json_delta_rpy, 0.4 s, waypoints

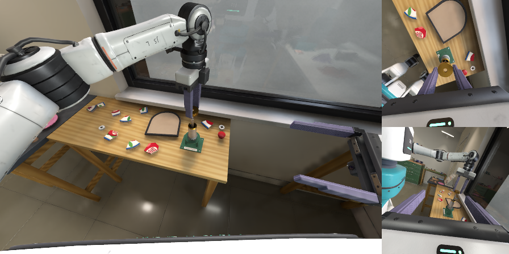R 299 -264 1065, 34 94 -7, 93 -33 19, 128. L 512 -18 1008, 0 0 -100, 88 -48 -1, 47. Base. Camera 148 -3 1327, 66 -2 -75, -2 -100 0

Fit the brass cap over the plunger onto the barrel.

{"right": {"position": {"x": 0.0, "y": 0.4, "z": 0.1}}, "left": {"position": {"x": 0.3, "y": 0.2, "z": -7.9}, "rotation": {"roll": -0.2, "pitch": -0.1, "yaw": 0.4}, "grip": 0.29}, "base": {"forward": 0.1, "left": 0.0, "turn_left": 0.0}}
